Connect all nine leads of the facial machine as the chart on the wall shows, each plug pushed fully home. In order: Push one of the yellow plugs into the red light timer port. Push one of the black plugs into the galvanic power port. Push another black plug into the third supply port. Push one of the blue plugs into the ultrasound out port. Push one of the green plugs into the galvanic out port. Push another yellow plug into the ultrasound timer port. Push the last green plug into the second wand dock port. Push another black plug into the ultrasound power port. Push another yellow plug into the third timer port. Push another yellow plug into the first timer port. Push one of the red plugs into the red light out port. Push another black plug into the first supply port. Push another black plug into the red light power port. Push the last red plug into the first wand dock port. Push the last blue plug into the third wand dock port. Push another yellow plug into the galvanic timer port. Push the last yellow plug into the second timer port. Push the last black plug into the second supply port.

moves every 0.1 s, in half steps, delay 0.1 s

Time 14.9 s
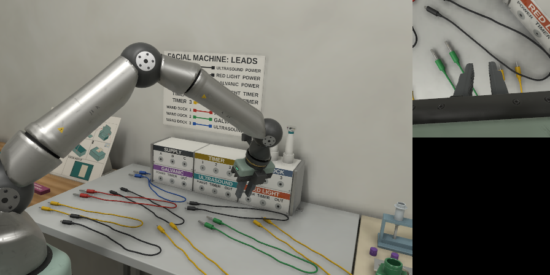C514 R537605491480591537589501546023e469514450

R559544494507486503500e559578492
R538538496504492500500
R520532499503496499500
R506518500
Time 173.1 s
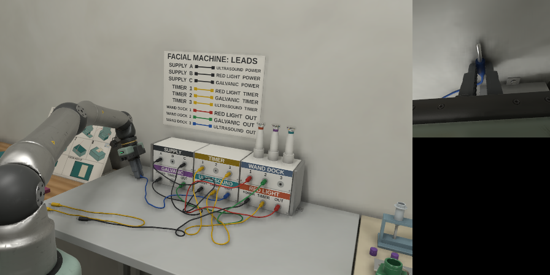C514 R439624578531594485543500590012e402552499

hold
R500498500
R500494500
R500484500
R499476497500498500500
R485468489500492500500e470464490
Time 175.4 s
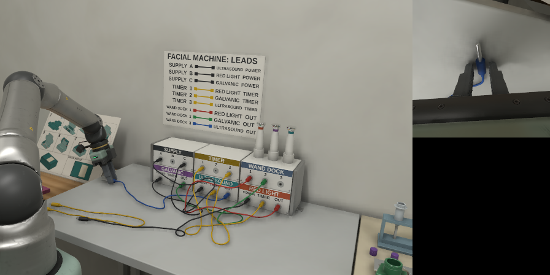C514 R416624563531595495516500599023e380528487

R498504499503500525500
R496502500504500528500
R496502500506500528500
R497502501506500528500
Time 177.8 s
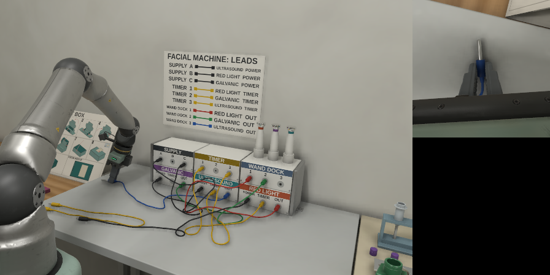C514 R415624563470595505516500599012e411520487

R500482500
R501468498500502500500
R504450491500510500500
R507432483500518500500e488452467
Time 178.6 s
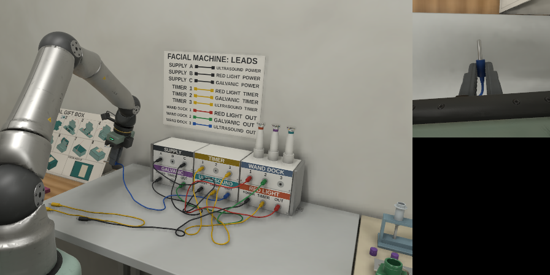C514 R420602554472595512538499593012e409504475

R585470446499534502500
R594488450498534499500
R600496452498532499500
R600498452500532500500
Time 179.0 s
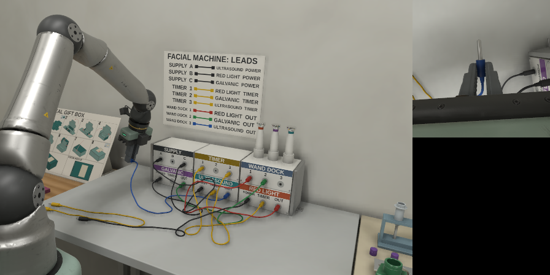C514 R439596543475595518560500580012e413495465

R600500452500534500500
R600500452498534499500e524496488
R600502452498534499500e523498492
R597502453500534500500e526500494
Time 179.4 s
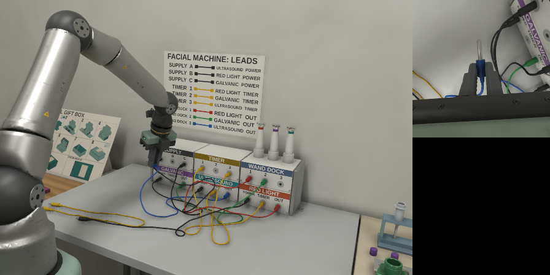C514 R464596530481595525581501559012e421492461

R601500453501532498500e530500495
R600500452501532498500e532504496
R600500452500534500500e533506498
R600500452500534500500
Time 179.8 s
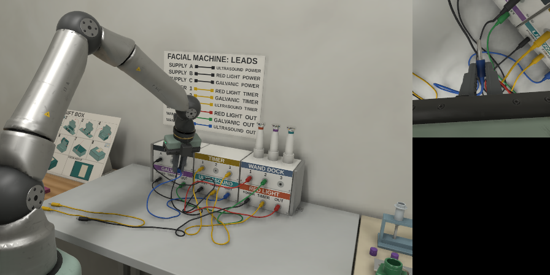C514 R483596521488595529592500540012e427493460

R600500452500534500500
R600500450498534499500
R600500452498534499500
R600500452501532498500e540522508
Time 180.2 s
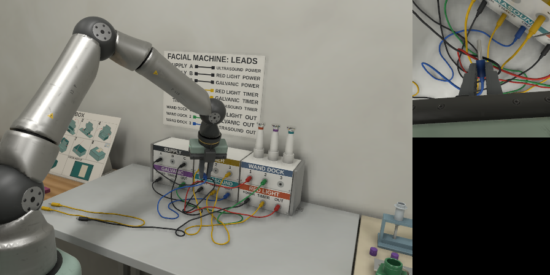C514 R508596509496595530599500511012e438496460

R600500450501532498500
R600500452500534500500
R600500450500534500500
R600500450500534500500e552532504
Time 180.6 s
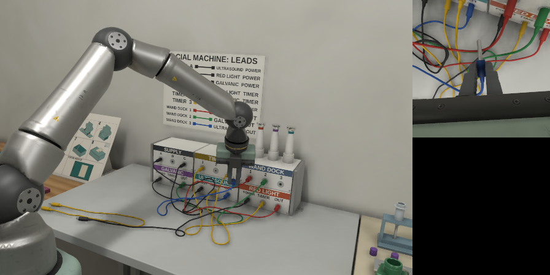C514 R531596498504595530599500485012e449502461

R603500456501534498500e553540507
R600504467501532498500
R581512499500528500500
R560518529501524498500
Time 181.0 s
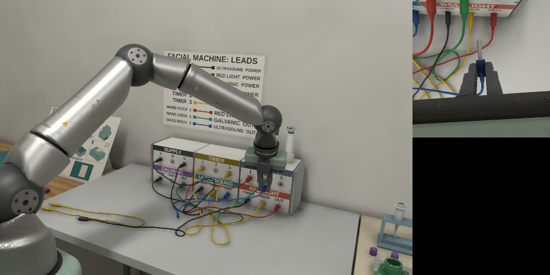C514 R552597491511595528592501462012e460512463

R535520540501516498500
R519516532501508498500
R508510516
R501504507500500500500
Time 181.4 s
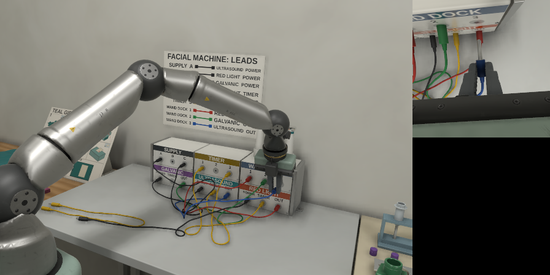C514 R557601498514595527589500455012e464519466

R500500500
hold
R501500503
R506500511
R509500519
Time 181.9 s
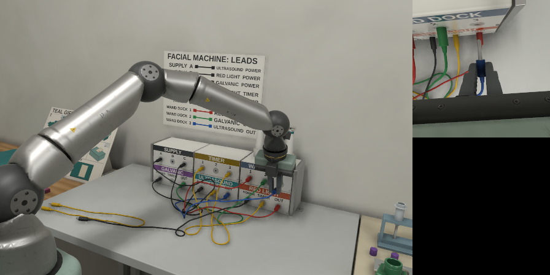C514 R557601498514595527589500455012e464519466

R511500522
R508500518
R508500516
R508498516
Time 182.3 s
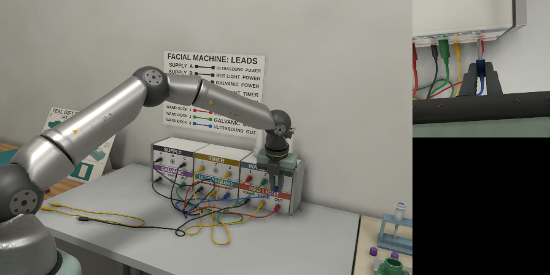C514 R559601502514595527589500455012e466522467

R508500516
R508500516
R508500516
R511500522
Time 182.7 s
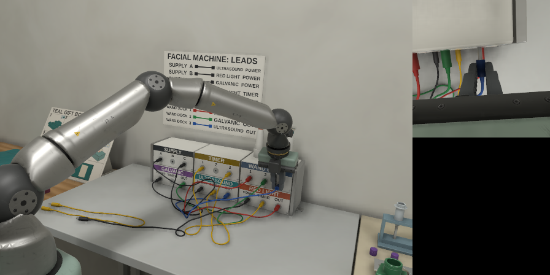C514 R561601506514595527589500455012e468526467

R512500522
R514500525
R516500530
R518500535
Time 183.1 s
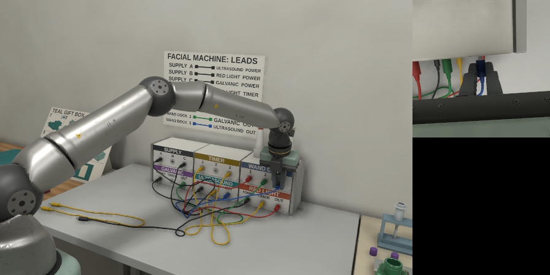C514 R562601508512596526589501455012e471529467

hold
hold
R505500509e493498506
R501500498
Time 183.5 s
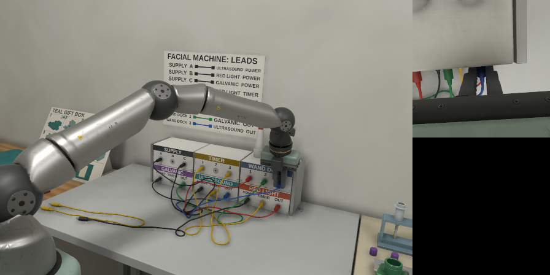C514 R563601510512596526589500455012e471530468

R499500497
hold
R499498497
hold
R499498497500500500511
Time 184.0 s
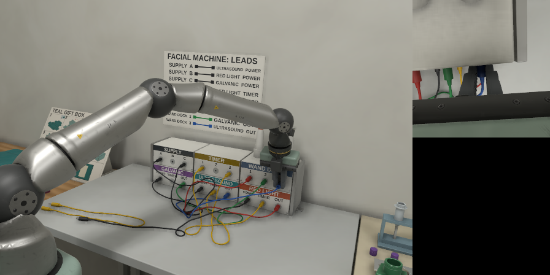C514 R563601510514595527589500455012e469529468

R499500497
R500500500
R501498503
R498494499
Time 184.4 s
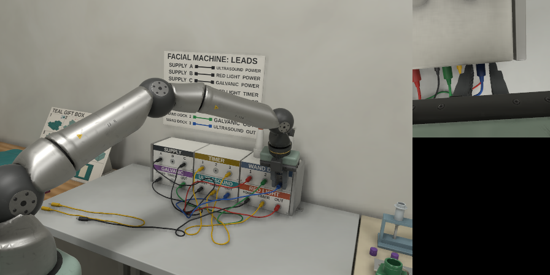C514 R563601509514595527589500455023e469529468

R496480494
R489466491500498500500
R463462489502488501500
R435464490503480499500
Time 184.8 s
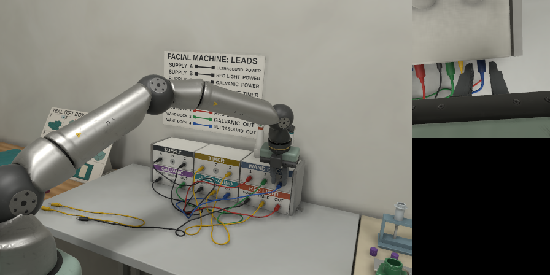C514 R562597508514595527589500455023e468526467

R412480494505474498500
R397496499504470500500e431432493
R392506501504468500500
R390510505504468500500
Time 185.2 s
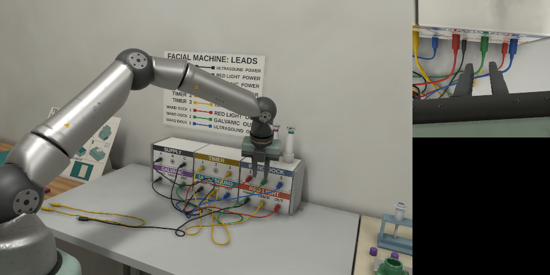C514 R544592507509594533596500473023e455510465

R391512503504468500500
R391512503502468501500
R389510502504468502500e453460477
R391510503504468502500
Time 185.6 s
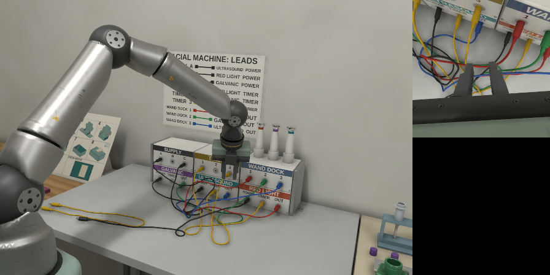C514 R516595508500593538600500501023e440496459

R391510503504468502500
R391510503504468502500
R390510500506470502500
R389512502506468502500
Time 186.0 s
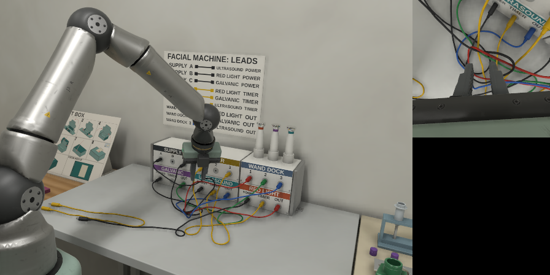C514 R491597509490591540597500525023e432488451

R391510503504468502500e468482478
R389510502503468503500e468484483
R390510500503468503500e473486482
R390510500505468504500
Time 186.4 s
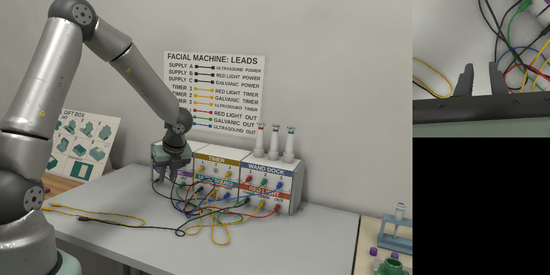C514 R470599509480590539589500545023e427485448

R390512500505468504500
R390510500503468503500
R390510500503470503500
R390510500503470503500
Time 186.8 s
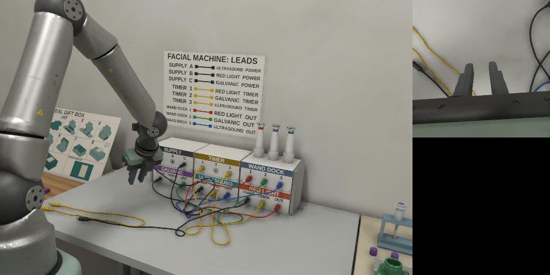C514 R442602509468588535574500568023e421482443

R390512498502468505500
R390510498502468505500
R390510498502468505500e474502511
R390510498504468506500
